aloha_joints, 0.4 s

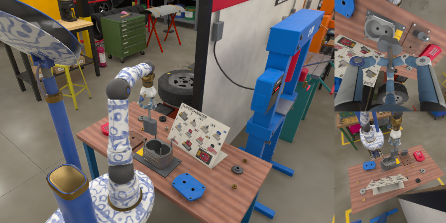R joints -46 19 -26 86 8 77 -60, 472 206 371, 1 1 -100, 18 98 1, 10, tips 0 -13 132, 12 7 132, -11 7 132. Torso joints 589. Base. Camera -384 -585 1124, 66 51 -55, 61 -79 0
[-0.809, 0.325, -0.450, 1.498, 0.147, 1.342, -1.046, 0.07, 0.000, -0.013, 0.132, 0.012, 0.007, 0.132, -0.011, 0.007, 0.132, 0.589, 0.000, 0.000, 0.000]

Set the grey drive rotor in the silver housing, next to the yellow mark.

[-0.780, 0.292, -0.458, 1.693, 0.138, 1.186, -1.058, 0.00, 0.000, 0.004, 0.118, -0.011, -0.006, 0.109, 0.012, -0.006, 0.108, 0.589, 0.000, 0.000, 0.000]
